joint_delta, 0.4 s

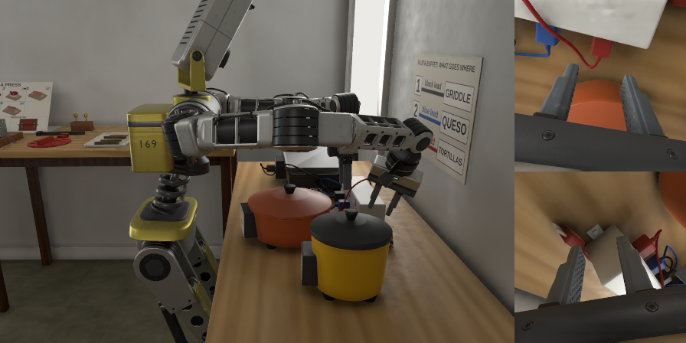R joints 103 40 -112 70 -53 81 -43, 515 -217 121, -16 36 -92, -89 36 29, 34. L joints 88 -4 -78 71 80 -100 73, 456 -87 142, 6 0 -100, -2 -100 0, 44. Torso joints 413. Base. Camera 196 -1173 504, 2 96 -29, 100 -2 -1

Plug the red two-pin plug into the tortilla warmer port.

R443488524494421388299500 B500500500
